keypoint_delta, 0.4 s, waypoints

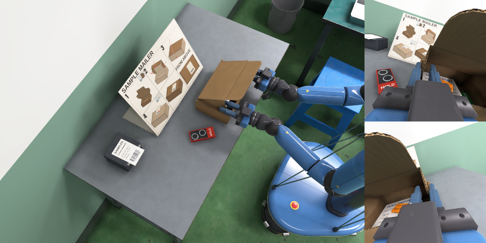R 241 1266 863, -83 -3 56, 55 10 83, 24. L 135 1267 679, -90 -3 43, 43 -10 90, 24. Base. Camera 2180, -3 90 43, 100 3 0

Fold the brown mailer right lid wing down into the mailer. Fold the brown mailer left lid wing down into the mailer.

R526501483503501503498500496 L528501486498501497502500505 B500500500
